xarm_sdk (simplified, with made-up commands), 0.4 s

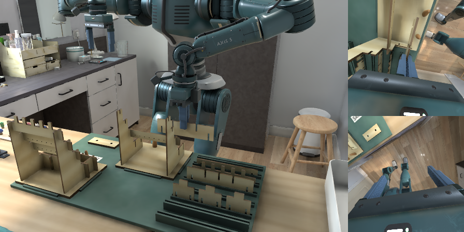R 298 -198 312, 1 0 -100, 0 -100 0, 110. L 383 259 136, 0 0 -100, -97 -26 0, 3. Base. Camera 1035 727 487, -73 -57 -38, -61 79 -1
right.set_servo_cartesian([298.2, -198.4, 311.7, 179.9, -0.3, 0.0])
right.set_gripper_position(850)
left.set_servo_cartesian([382.9, 259.0, 136.0, -179.9, 0.0, -74.9])
left.set_gripper_position(25)
base.move(0.0, 0.0, 0.0)

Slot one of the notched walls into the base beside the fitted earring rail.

right.set_servo_cartesian([298.4, -198.6, 311.8, 179.9, -0.3, 0.0])
left.set_servo_cartesian([426.1, 195.2, 140.5, -179.8, -0.2, -74.9])
left.set_gripper_position(0)
base.move(-0.1, -0.1, 0.0)
